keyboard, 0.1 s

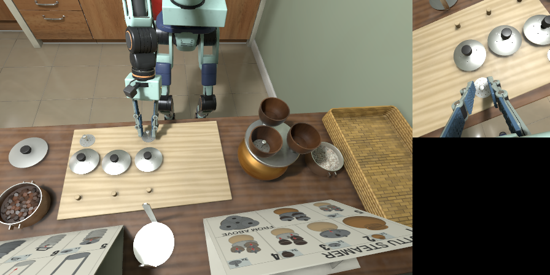R -141 632 410, -1 91 -42, -100 -1 0, 31. Camera 684, 8 85 53, 100 -9 0

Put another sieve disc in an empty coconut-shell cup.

-
